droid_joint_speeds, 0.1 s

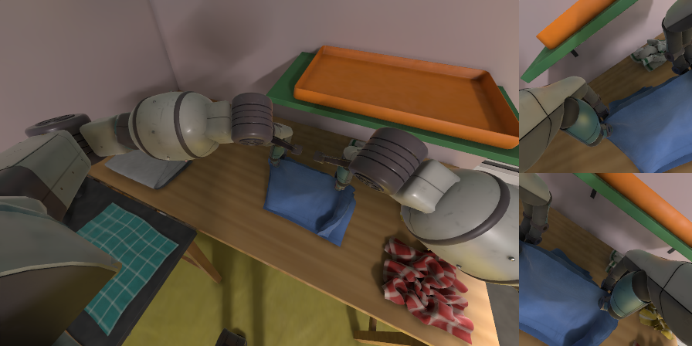R joints 79 37 -64 132 32 -103 74, 584 -36 176, -1 1 -100, 100 0 -1, 0, tips 23 50 152, 31 71 154, 6 70 154. L joints 77 55 -60 136 38 -90 69, 588 161 176, 0 0 -100, -100 0 0, 2, tips 23 -50 151, 29 -73 154, 6 -73 154. Torso joints 459. Base. Head 26 52. Camera 195 33 631, 56 27 -78, 43 -90 0

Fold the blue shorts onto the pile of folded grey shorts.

[0.14, -0.09, 0.10, 0.03, 0.17, -0.18, 0.01, 1.00, 0.000, 0.000, 0.000, 0.000, 0.000, 0.000, 0.000, 0.000, 0.000, 0.11, 0.04, 0.15, 0.06, 0.22, -0.08, -0.02, 1.00, 0.000, 0.000, 0.000, 0.000, 0.000, 0.000, 0.000, 0.000, 0.000, 0.001, 0.000, 0.000, 0.00, 0.00, 0.00]
